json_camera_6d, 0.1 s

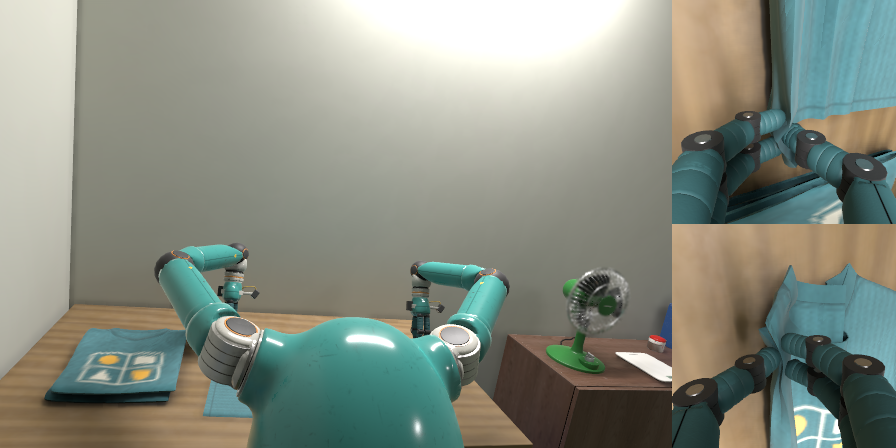R 269 387 1392, -7 98 -20, 21 -18 -96, 1, tips 0 -11 146, 12 6 147, -12 7 147. L -326 322 1284, -7 98 -20, 19 -19 -96, 0, tips 0 6 146, 12 -7 147, -12 -7 146. Base. Camera 669, 14 -97 -18
{"right": {"position": [0.269, 0.387, 1.392], "rotation": [0.976, 0.111, 0.188, 0.206, -0.182, -0.962], "gripper": 0.001, "thumb": [0.000, -0.011, 0.146], "index": [0.012, 0.006, 0.147], "middle": [-0.012, 0.007, 0.147]}, "left": {"position": [-0.326, 0.322, 1.284], "rotation": [0.980, 0.107, 0.170, 0.187, -0.188, -0.964], "gripper": 0.000, "thumb": [0.000, 0.006, 0.146], "index": [0.012, -0.007, 0.147], "middle": [-0.012, -0.007, 0.146]}, "base": [0.000, 0.000, 0.000]}

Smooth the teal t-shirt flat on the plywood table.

{"right": {"position": [0.265, 0.398, 1.408], "rotation": [0.976, 0.113, 0.188, 0.208, -0.200, -0.958], "gripper": 0.000, "thumb": [0.000, 0.013, 0.133], "index": [0.012, -0.012, 0.138], "middle": [-0.012, -0.011, 0.138]}, "left": {"position": [-0.331, 0.332, 1.300], "rotation": [0.979, 0.110, 0.170, 0.189, -0.198, -0.962], "gripper": 0.000, "thumb": [0.000, -0.017, 0.132], "index": [0.012, 0.012, 0.137], "middle": [-0.012, 0.010, 0.138]}, "base": [0.000, 0.000, 0.000]}
